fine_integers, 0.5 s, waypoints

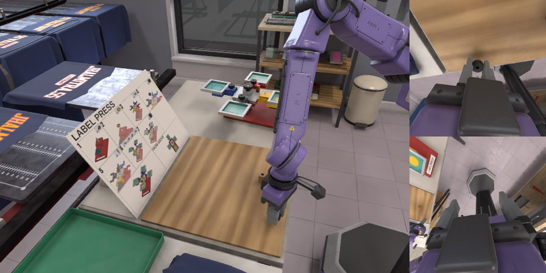R 358 12 390, 0 0 -100, 0 -100 0, 94. L 15 623 44, 0 1 -100, 47 -88 -1, 25. Base. Camera -416 963 693, 76 -27 -59, -35 -93 -4
35792,1214,38952,31413,-1,-15,9400,1514,62278,4441,-30400,-7648,-27,2473,0,0,0

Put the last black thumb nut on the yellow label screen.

35849,1132,38939,31425,2,-21,9400,17515,54377,9376,-27697,-14837,-11,36,-21,-2,-3
